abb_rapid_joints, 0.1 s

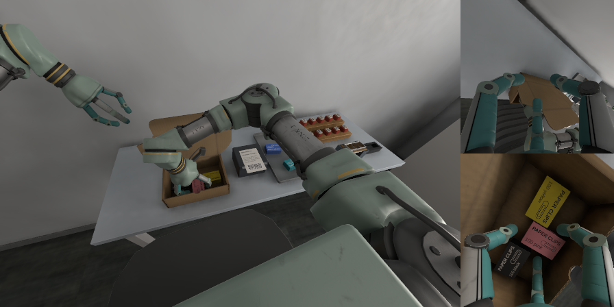R joints 90 6 -104 104 -134 111 66, 433 -12 36, 11 -24 -96, -99 5 -13, 74, tips 0 -45 147, 39 22 147, -39 23 146. L joints 96 27 -78 52 -108 113 -42, 640 164 239, 0 -45 -89, 83 -49 25, 50, tips 0 33 147, 29 -16 147, -28 -16 147. Torso joints 314. Base. Head -20 48. Camera 101 -26 547, 62 -23 -75, -35 -94 0
T_ROB_R: MoveAbsJ [90.3,6.4,-103.8,103.6,-134.2,111.3,65.7], vmax, fine, tool0;
T_ROB_R: g_MoveTo 73.7;
T_ROB_R: Set_thumb [0.0,-44.8,146.7];
T_ROB_R: Set_index [38.8,22.3,146.6];
T_ROB_R: Set_middle [-38.8,22.8,146.2];
T_ROB_L: MoveAbsJ [96.4,26.8,-77.9,51.6,-108.0,113.4,-42.2], vmax, fine, tool0;
T_ROB_L: g_MoveTo 49.8;
T_ROB_L: Set_thumb [0.0,32.9,146.8];
T_ROB_L: Set_index [28.5,-16.4,146.7];
T_ROB_L: Set_middle [-28.4,-16.4,146.6];
Set_torso [313.9];
Set_base [0.0,0.0,0.0];
Set_head [-20.4,47.9];

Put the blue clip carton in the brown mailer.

T_ROB_R: MoveAbsJ [93.1,6.8,-102.2,104.7,-132.1,113.0,64.8], vmax, fine, tool0;
T_ROB_R: g_MoveTo 74.0;
T_ROB_R: Set_thumb [0.0,-44.5,146.7];
T_ROB_R: Set_index [38.5,22.7,146.7];
T_ROB_R: Set_middle [-38.6,22.4,146.6];
T_ROB_L: MoveAbsJ [96.4,26.8,-77.8,51.7,-108.0,113.3,-42.2], vmax, fine, tool0;
T_ROB_L: g_MoveTo 50.2;
T_ROB_L: Set_thumb [0.0,33.1,147.1];
T_ROB_L: Set_index [28.8,-16.5,146.7];
T_ROB_L: Set_middle [-28.7,-16.6,146.7];
Set_base [0.2,0.2,0.0];
